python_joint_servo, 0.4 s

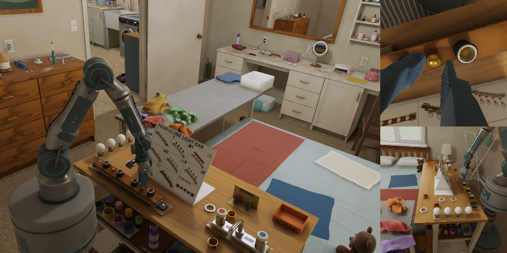R joints 28 24 134 15 22 -11, 379 -159 892, 6 8 -99, 52 85 10, 30. Torso joints 187. Base. Camera -485 -1060 1863, 72 52 -46, 62 -78 7
arm.servo_j([0.493, 0.412, 2.341, 0.270, 0.386, -0.196])
arm.gripper.move(0.030)
torso.move(0.187)
base.move(0.000, 0.000, 0.000)

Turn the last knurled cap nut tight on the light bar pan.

arm.servo_j([0.484, 0.430, 2.305, 0.138, 0.490, -1.021])
